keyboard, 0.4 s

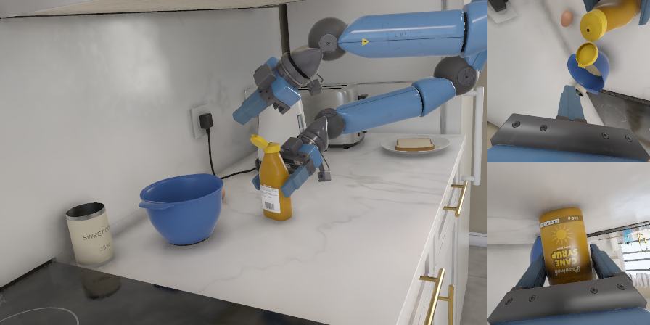R 26 333 945, -69 42 -59, 65 0 -76, 79. L -22 165 899, -77 59 27, 16 57 -80, 0. Camera 408, -3 28 96, 99 11 0

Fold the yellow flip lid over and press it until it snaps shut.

R> x6 L> d2 f32 w2 k1 e1
